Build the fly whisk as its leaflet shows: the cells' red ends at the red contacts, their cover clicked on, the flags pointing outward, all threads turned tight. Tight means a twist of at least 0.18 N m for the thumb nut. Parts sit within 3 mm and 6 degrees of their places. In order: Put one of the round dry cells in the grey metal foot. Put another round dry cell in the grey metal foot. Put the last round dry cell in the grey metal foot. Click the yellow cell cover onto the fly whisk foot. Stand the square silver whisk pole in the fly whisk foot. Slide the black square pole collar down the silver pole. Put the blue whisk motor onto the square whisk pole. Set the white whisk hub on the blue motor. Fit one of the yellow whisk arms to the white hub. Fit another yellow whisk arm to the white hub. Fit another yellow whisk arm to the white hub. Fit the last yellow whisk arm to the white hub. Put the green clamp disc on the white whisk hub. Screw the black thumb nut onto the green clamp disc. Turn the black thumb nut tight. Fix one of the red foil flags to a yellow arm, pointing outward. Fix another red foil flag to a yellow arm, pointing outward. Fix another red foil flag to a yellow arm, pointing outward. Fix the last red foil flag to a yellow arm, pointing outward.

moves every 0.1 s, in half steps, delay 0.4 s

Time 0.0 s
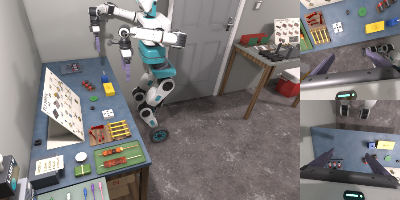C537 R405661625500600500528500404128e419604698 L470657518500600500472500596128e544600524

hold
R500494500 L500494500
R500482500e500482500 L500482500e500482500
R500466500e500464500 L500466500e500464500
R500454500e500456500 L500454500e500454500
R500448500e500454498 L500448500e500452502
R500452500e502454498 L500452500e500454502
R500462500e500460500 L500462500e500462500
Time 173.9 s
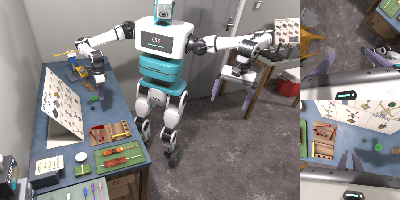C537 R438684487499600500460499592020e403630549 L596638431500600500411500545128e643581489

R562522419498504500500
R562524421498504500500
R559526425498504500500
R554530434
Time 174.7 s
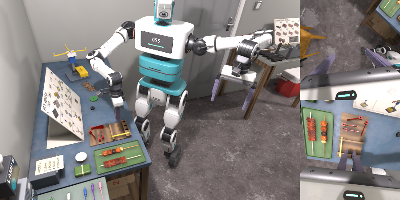C537 R466695453500600501465499594020e432633516 L596638431500600500411500545128e643581489

R500508498
hold
hold
R500500500
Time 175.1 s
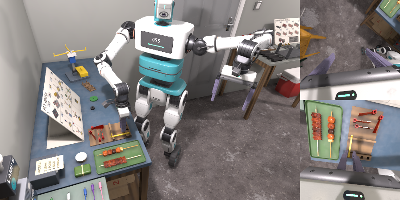C537 R471703446500600501466499594020e438635513 L596638431500600500411500545128e643581489

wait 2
R500516500
R500534500
R500540500498502500500
R500536500
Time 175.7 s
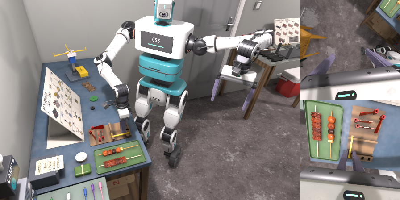C537 R471703446500600500466500594020e438635513 L596638431500600500411500545128e643581489

R500526500500500500500
R500514500
R500506500
hold
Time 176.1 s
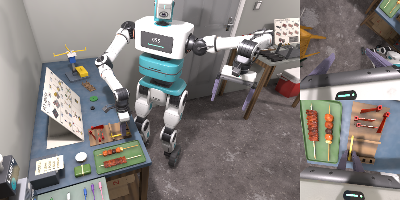C537 R471711446500600500467500594020e439638514 L596638431500600500411500545128e643581489

R500500500500500500480
hold
hold
R500500500
